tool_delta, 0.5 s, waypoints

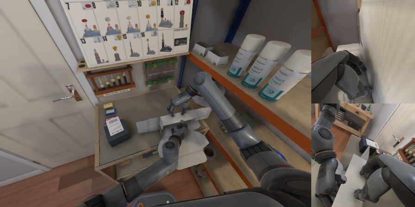R 124 494 389, 3 99 -12, -100 2 -8, 40, tips 17 18 124, 26 75 125, 6 74 124, -13 40 67. L 138 626 368, -18 55 82, -95 13 -29, 40, tips 17 -19 124, 26 -75 125, 6 -75 124, -13 -40 67. Base. Head -7 47. Camera 654, 0 73 68, 100 0 0

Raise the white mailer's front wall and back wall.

R494499507500501500501t498500499i500500500m500501501r500500500 L506504508498501502501t502503500i500503500r500500499 B500500500
